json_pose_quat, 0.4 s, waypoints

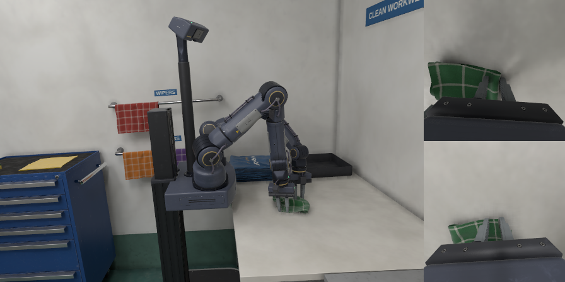R 383 -124 814, 8 4 -100, -93 35 -6, 23. L 485 -6 815, -3 -10 -99, 97 22 -6, 26. Base. Camera 120 -1312 1420, -3 97 -22, 100 2 -7
{"right": {"position": [0.383, -0.124, 0.814], "rotation": [0.047, -0.571, 0.820, -0.007], "gripper": 0.023}, "left": {"position": [0.485, -0.006, 0.815], "rotation": [0.016, 0.621, 0.782, -0.048], "gripper": 0.026}, "base": [0.000, 0.000, 0.000]}

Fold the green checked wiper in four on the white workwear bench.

{"right": {"position": [0.392, -0.128, 0.813], "rotation": [0.050, -0.570, 0.820, -0.011], "gripper": 0.012}, "left": {"position": [0.480, -0.008, 0.813], "gripper": 0.016}}
